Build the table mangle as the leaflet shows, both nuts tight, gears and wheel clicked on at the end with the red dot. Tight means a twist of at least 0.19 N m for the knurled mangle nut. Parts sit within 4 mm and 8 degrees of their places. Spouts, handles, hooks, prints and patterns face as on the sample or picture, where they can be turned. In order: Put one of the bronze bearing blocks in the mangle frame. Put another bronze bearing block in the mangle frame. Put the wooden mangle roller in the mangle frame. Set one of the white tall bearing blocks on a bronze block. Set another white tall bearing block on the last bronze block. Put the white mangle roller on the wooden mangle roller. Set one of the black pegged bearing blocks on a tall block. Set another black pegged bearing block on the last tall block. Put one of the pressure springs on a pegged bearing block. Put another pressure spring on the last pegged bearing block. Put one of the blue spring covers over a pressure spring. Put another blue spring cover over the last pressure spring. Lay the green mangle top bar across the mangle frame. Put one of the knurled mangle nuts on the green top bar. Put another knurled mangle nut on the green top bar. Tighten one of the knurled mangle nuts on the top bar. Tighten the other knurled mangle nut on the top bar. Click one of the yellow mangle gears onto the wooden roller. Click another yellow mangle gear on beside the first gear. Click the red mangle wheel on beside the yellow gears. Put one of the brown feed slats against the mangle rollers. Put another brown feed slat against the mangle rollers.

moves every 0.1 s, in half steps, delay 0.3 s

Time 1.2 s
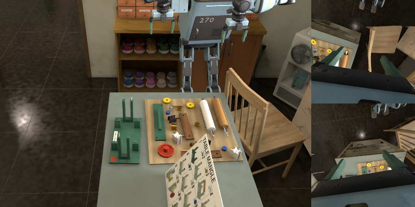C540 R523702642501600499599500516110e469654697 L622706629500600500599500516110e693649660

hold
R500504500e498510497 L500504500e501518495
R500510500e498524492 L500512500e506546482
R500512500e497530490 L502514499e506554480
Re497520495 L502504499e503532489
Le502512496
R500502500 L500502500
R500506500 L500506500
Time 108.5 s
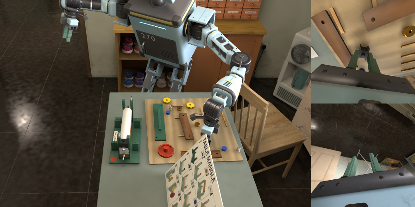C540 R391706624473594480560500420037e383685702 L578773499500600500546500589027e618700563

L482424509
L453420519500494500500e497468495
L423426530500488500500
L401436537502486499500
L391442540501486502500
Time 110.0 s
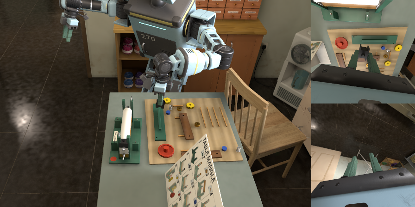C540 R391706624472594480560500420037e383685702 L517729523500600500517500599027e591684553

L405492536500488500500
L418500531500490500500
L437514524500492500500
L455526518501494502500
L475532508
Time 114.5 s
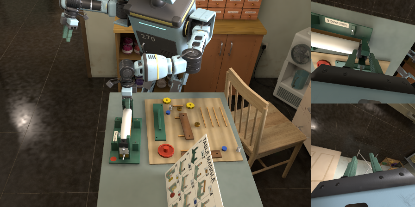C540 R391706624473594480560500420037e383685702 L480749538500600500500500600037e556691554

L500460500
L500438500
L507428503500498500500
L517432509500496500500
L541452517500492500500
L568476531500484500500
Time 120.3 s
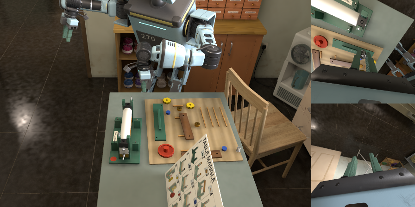C540 R391706624472594480560500420037e383685702 L497730545500600501485500599016e576683552

L463542481498508501500
L484548489498504501500
L497544495
L499536498
L500528500e502506499
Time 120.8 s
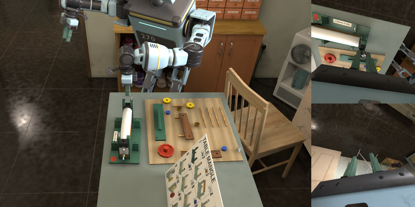C540 R391706624473594480560500420037e383685702 L480733538500600500500500600016e556684554

L500522500
L500514500
L502510499
hold
L500502500
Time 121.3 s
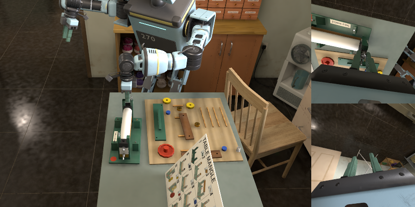C540 R391706624473594480560500420037e383685702 L480741538500600500500500600016e556687554

hold
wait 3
L500504500
L498506501
L501508502
L500510500
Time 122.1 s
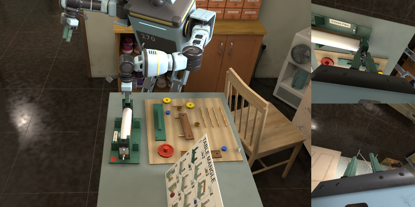C540 R391706624473594480560500420037e383685702 L480742537500600500500500600016e556688554

L502510499
L502510499
L503508501
L503508501
hold
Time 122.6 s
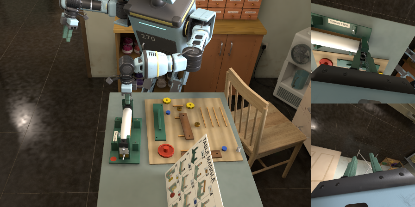C540 R391706624473594480560500420037e383685702 L480745538500600500500500600016e556689554

hold
hold
L500500500500500500510
hold
hold
hold
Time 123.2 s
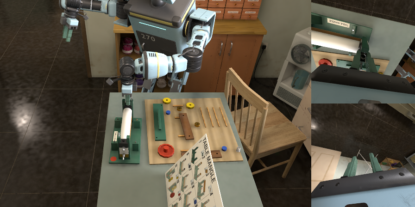C540 R391706624473594480560500420037e383685702 L480746538500600500500500600016e556690554

L500494500
L500480500
L502458499
L504434500
L519434496500500500510
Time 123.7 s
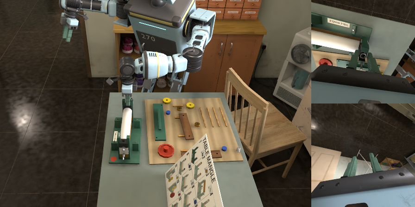C540 R391706624473594480560500420037e383685702 L480745538500600500500500600026e556690554

L545452485
L576476475502498499500
L602490464500496500500
L620502458500496500500
L626508457500496500500
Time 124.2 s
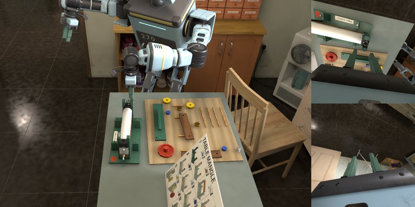C540 R391706624473594480560500420037e383685702 L487731535500600500500500600036e561683553

L625514459502496499500
L623518460502496499500e600506514
L622526459499494498500
L622530459
L622534459500496500500
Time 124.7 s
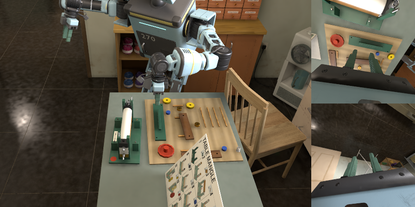C540 R391706624473594480560500420037e383685702 L519733524500600500496500600036e589685552

L622534459500496500500
L622534459500496500500
L620534458500496500500
L621534457500494500500e551506530
L621534460e542502526
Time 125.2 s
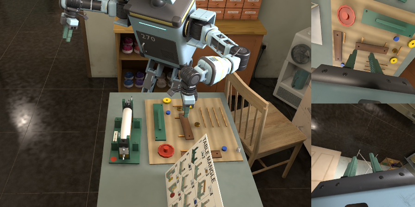C540 R391706624473594480560500420037e383685702 L552741513500600500492500600036e613689559

L621532460499496498500
L621534460499496498500
L620534458500496500500
L618534459500496500500
L607534464500496500500
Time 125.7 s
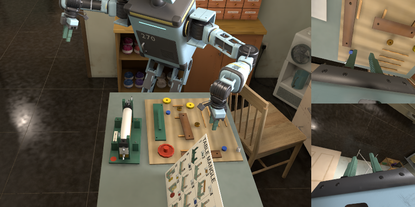C540 R391706624473594480560500420037e383685702 L585751502500600500488500599036e626691567

L589536469499496498500
L562540479
L534544487
L515538493
L503528498
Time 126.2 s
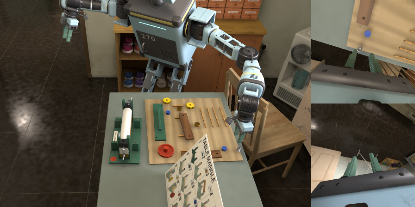C540 R391706624473594480560500420037e383685702 L614760492500600500484500599036e627695568

L500516500
L500508500
L500504500
hold
hold
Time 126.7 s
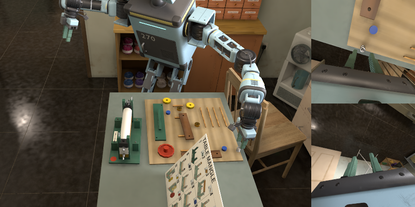C540 R391706624473594480560500420037e383685702 L617768491501600500484500599036e624698567

hold
L496508498
L495518496
L495528496
L498532497
L499528498
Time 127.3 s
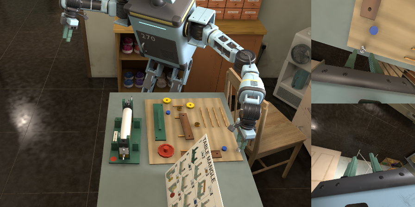C540 R391706624473594480560500420037e383685702 L616769490501600500484500599036e624699566

L500520500
L499510498
L500504500
L500502500
hold
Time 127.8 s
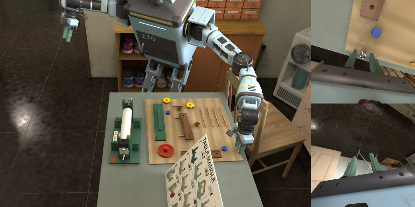C540 R391706624473594480560500420037e383685702 L616776490501600500484500599036e621702565

L500500500500498500464
hold
hold
hold
hold
hold
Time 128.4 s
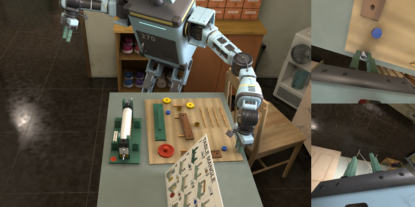C540 R391706624473594480560500420037e383685702 L616776490501600500483500599017e621702565

L500490500
L500474500
L497450499
L490428499
L470412497e505462497
L448406492501498502500e491460494
